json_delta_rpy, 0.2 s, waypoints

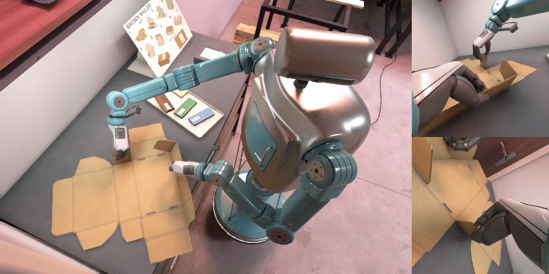R 650 -118 59, 31 5 -95, -4 100 4, 9, tips 15 28 125, 21 53 126, 4 51 125. L 436 -23 56, 12 -56 -82, -97 10 -21, 0, tips 14 -33 123, 21 -45 122, 5 -46 122. Base. Camera 499 443 957, -19 -52 -83, -96 26 5

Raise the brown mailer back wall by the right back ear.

{"right": {"position": {"x": -0.1, "y": 0.1, "z": -0.1}, "rotation": {"roll": 0.2, "pitch": 0.0, "yaw": 0.0}, "grip": 0.00, "thumb": {"thumb_x": 0.5, "thumb_y": 13.2, "thumb_z": -3.0}, "index": {"index_x": -1.0, "index_y": -4.0, "index_z": -2.7}, "middle": {"middle_x": 0.0, "middle_y": -1.4, "middle_z": -1.6}}, "left": {"position": {"x": -0.6, "y": -0.4, "z": -1.3}, "rotation": {"roll": 0.1, "pitch": 0.5, "yaw": -0.1}, "thumb": {"thumb_x": 5.2, "thumb_y": -29.2, "thumb_z": -12.4}, "index": {"index_x": -2.3, "index_y": 12.2, "index_z": -6.6}, "middle": {"middle_x": 0.0, "middle_y": 11.7, "middle_z": -7.8}}}
